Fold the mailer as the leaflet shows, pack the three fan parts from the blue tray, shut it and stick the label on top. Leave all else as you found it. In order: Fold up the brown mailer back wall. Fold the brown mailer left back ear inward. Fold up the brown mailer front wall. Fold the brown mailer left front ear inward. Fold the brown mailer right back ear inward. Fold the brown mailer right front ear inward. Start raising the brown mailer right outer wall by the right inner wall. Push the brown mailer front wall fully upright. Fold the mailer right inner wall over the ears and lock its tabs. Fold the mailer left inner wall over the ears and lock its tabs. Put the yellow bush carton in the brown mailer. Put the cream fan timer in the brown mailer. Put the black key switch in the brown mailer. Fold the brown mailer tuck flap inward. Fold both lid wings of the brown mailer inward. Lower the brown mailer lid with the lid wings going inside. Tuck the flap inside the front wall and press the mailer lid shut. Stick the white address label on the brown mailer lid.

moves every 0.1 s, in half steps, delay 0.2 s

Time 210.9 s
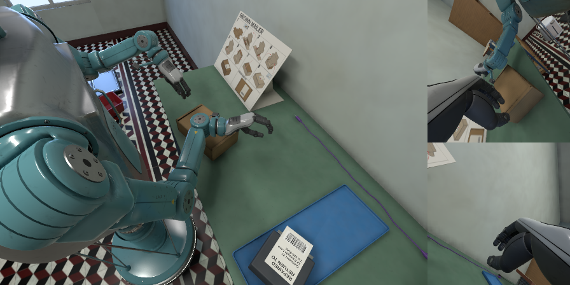C552 R542633360581556486556417490023t515527624i521566626m504566626e468620299 L469629413524597503436514576020t515471624i521436626m504436625e376605432

B500513425
B499514424
B499514424
B500513426
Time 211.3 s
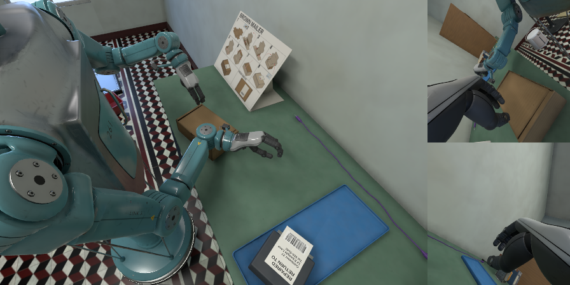C552 R544633334576557468552417478023t515527624i521566626m504566626e458620291 L485629402524597497455514588020t515471624i521436626m504436625e399605441

B500512431
B500512437
R500500500499500498500 B500510445
B500508454
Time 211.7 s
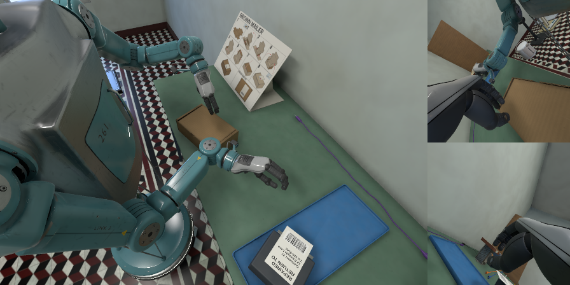C552 R541633309568557453546418468023t515527624i521566626m504566626e448620285 L498629388523597492474514596020t515471624i521436626m504436625e421605444

B500506465
B499504477
B499502490
R498498501
